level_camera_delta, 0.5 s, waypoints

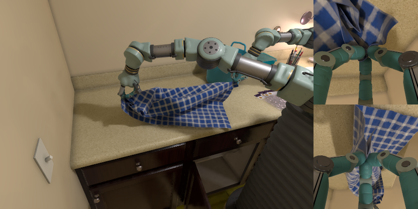R 432 485 906, -40 91 -8, -29 -20 -93, 0, tips 0 -9 144, 6 6 144, -4 3 143. L -151 490 747, -30 94 17, -46 1 -89, 5, tips 0 11 145, 9 -5 145, -9 -5 146. Camera 674, 0 59 81, 100 -1 0

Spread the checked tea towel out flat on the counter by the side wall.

R500500499500500500511t500517490i480487484m519489485 L486496489500500500495t500497499i498501499m503502499
